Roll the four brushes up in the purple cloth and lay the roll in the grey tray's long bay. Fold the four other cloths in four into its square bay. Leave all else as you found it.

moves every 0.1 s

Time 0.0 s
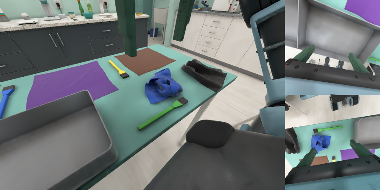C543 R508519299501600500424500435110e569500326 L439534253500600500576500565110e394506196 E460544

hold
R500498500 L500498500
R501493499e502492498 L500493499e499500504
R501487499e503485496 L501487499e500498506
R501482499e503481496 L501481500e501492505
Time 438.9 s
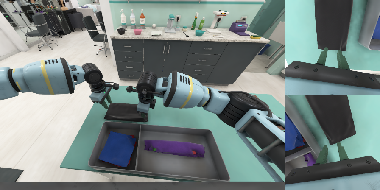C546 R503617326497600506529495596031e577569298 L450618342506600503471505404031e392542287 E500546

R491498500499516504504 L511497521497517497504
R489499497500517504500 L511499518497516498500
R488500496500516504500 L512500517497516498500
R487500495500516504500 L513500515497517497500e523504511
R487500495500517503504 L514501513498517497504
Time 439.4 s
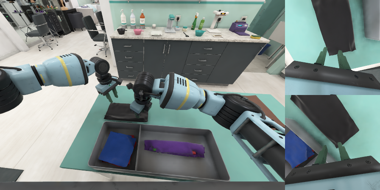C546 R497617324492599508557498582039e574571298 L456617351511599494443502418039e404546294 E500546

R487500495500517503500 L514500512498517498500
R487501496500517503500 L513500509498517499500
R487500497500516502500 L513500507498517499500
R487500497500516501500 L513501504498517499500
R488501499500517501500 L512501501498517499500
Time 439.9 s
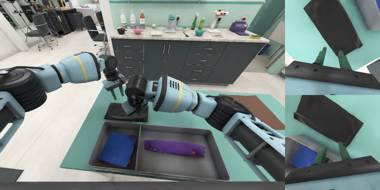C546 R490617322492599511580500560039e569573298 L464617355511598486420500440039e416549298 E500546

R488502500500517501500 L511501500498517500500
R489503501500517500500 L511503499498517500500
R489505502500517500500 L511505498499517500500
R490507503500517500500 L510507498499516499500e517503503
R490508504501516500500 L511508497498516499500e518503502
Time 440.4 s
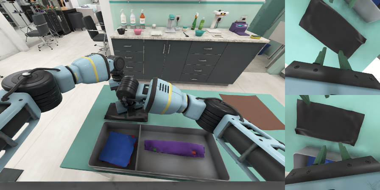C546 R484619323495599513595500532039e561576297 L469620354506598480405499468039e426551300 E500546

R490510505501516500500 L510510496498517500500
R490511505501517500500 L510512495499517500500
R489511506501517500500 L510511494499517499500
R490511506501516500500 L509512493499516499500
R492511506501514500500 L508511493499514500500
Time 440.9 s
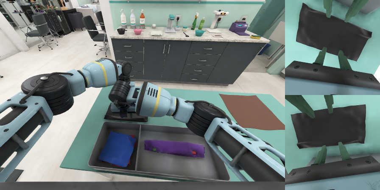C546 R479625326500599515600500502039e552578296 L475626351500597476400500498039e434555301 E500546

R493509505501511500500 L507509493499511500500
R495506504501509500500 L505507494499508500500
R497503503501505500500 L502504496500505500500
R499502502500502500500
hold
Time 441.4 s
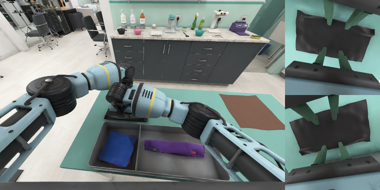C546 R477628328502599516600500490039e548579294 L476628349497597476400500509039e435557300 E500546

hold
L501500500
R501505500500500499504 L500505499499500500509
R503513501 L499513498
R503515501501500499500 L499515498
L500508499500501499500
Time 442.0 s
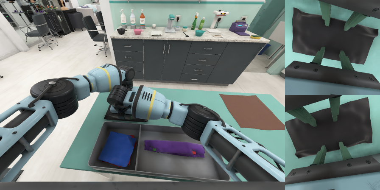C546 R478632328503599516600498490043e548580294 L476632348497597474400500509048e436559300 E500546

hold
R500500500 L500500500500500500500
hold
L500500500
hold
hold
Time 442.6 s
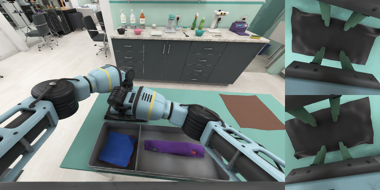C546 R478632328503599517600498490043e548580294 L476633348498597475400500510048e436560300 E500546

R500501500 L500501500
R500503500 L500503500
R500504500 L500504499
R500504500 L500504499
R499503501 L500505499
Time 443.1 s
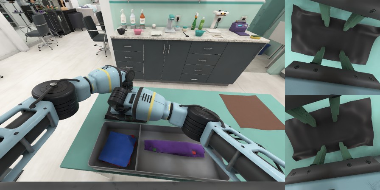C546 R478634328503599517600498490043e548581294 L476634348498597475400500510048e436560300 E500546

R499502501
R500502501
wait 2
R500503501
R500503501500500501500
R500504501500500501497 L500505499499500500496
hold
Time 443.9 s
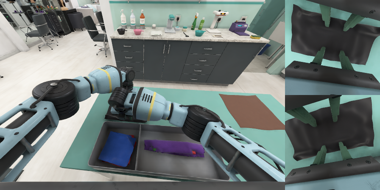C546 R478634329502599517600499491040e549581294 L476634349497597475400499510044e437560300 E500546

R500504501500500500497 L500504499
hold
R500504501500500500497 L500505499500500500496
hold
L499504499499500500497
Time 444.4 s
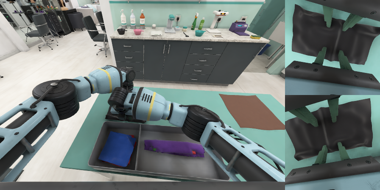C546 R478634329502599517600499491035e548581294 L476634349497597475400499510040e437560300 E500546

hold
R500504501500500501497 L500505499500500499497
hold
L500505499499500500500
hold
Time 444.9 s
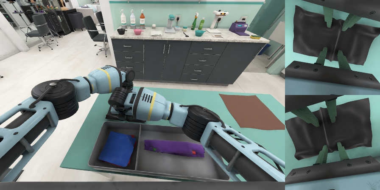C546 R478634329502599517600500491032e549581294 L476634348497597475400500510035e436560300 E500546

R500504501500500500497 L500504499499500500497
hold
L499505500500500500497
hold
hold
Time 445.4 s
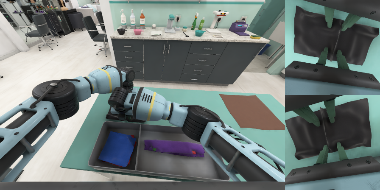C546 R478634329502598517600499491029e548581294 L476634348497597475400499510029e436560300 E500546

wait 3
L499505499499500500503
R500505501
hold
L500505500500500500497
R500504501
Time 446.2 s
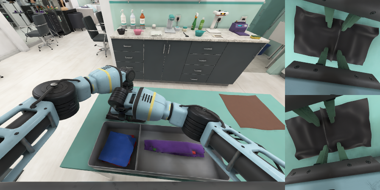C546 R478634329502598517600499491029e548581294 L476634348497597475400499510029e437560300 E500546

hold
R500504501499500500496 L499505499499500500497
hold
hold
R500505501
R500505501500500500496 L500505500500500500497
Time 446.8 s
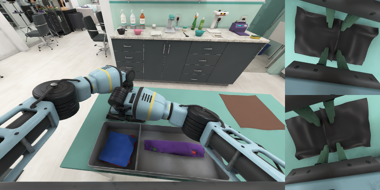C546 R478634329502599516600499491025e548581294 L476634348497597475400499510026e437560300 E500546

hold
L500505499500500500497
hold
R501504500500500501497 L499505500499500499497
hold
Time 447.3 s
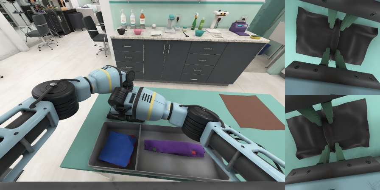C546 R478634329502599517600500491019e549581294 L476634348497597475400500510018e436560300 E500546

R500504501500500500497
R500505501500500499491
R500505501500500500497 L500505499500500500497
R500505501500500500504
L500505499500500500497
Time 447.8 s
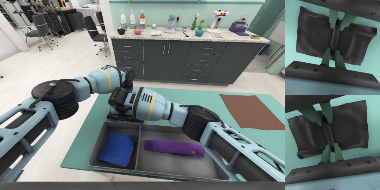C546 R478634329502599517600500491014e548581294 L476634348497597475400500510016e436560300 E500546

hold
R501504501500501500497 L499505500499500500497
hold
R501505501
hold
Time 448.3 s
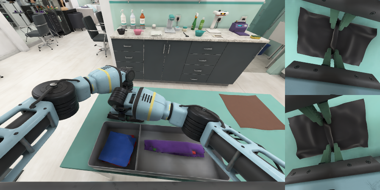C546 R478634329502598517600500490012e548581294 L476634348497597475400500510011e436560300 E500546

R501505501499500500497 L500506499500500500497
R501505501499500500497
R500505500500500500497 L500505500499500500497
hold
hold
